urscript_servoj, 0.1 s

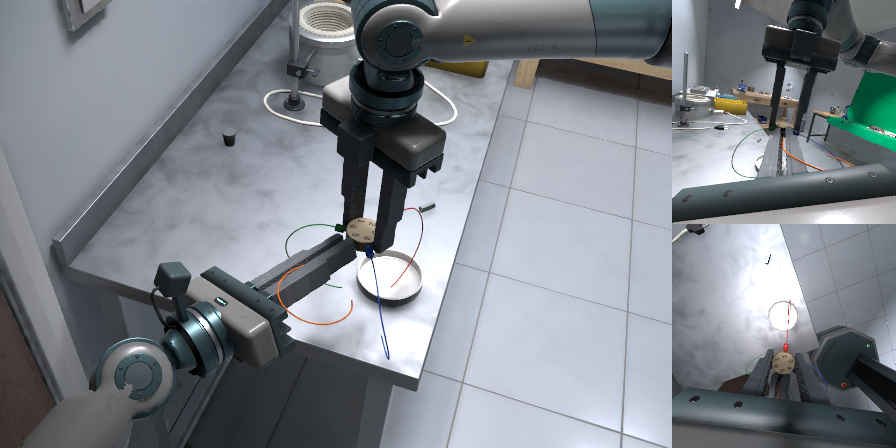R joints 105 22 -99 90 -76 87 -39, 632 -72 161, 0 0 -100, -96 -27 0, 39. L joints 50 39 -61 108 121 -18 142, 620 -29 154, 28 -96 0, -90 -26 34, 7. Torso joints 636. Camera 173 229 717, 61 -34 -71, -44 -90 6
servoj([1.8313, 0.3825, -1.7224, 1.5788, -1.3322, 1.5189, -0.6772]) # right
rq_move(178) # right
servoj([0.8684, 0.6888, -1.0726, 1.8920, 2.1093, -0.3096, 2.4729]) # left
rq_move(240) # left
set_torso([0.636])

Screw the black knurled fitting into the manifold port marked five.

servoj([1.8314, 0.3817, -1.7219, 1.5796, -1.3315, 1.5175, -0.6758]) # right
rq_move(255) # right
servoj([0.8751, 0.6941, -1.0788, 1.8946, 2.1067, -0.3097, 2.4810]) # left
rq_move(255) # left
